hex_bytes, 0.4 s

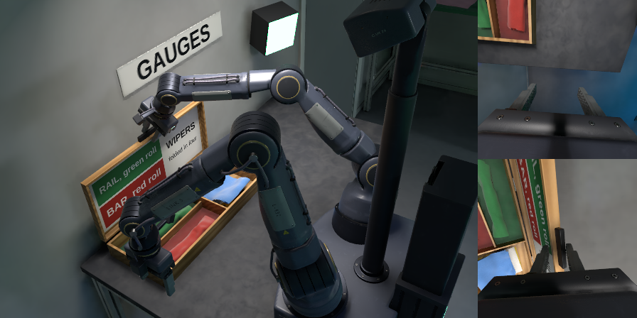R -323 763 1125, -45 84 32, -68 -55 48, 32. L -258 885 667, 0 100 0, 82 0 -57, 78. Base. Camera 1068, -4 62 79, 100 7 0

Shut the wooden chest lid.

7F86F677579580A804B5E800800800800800800497800800800
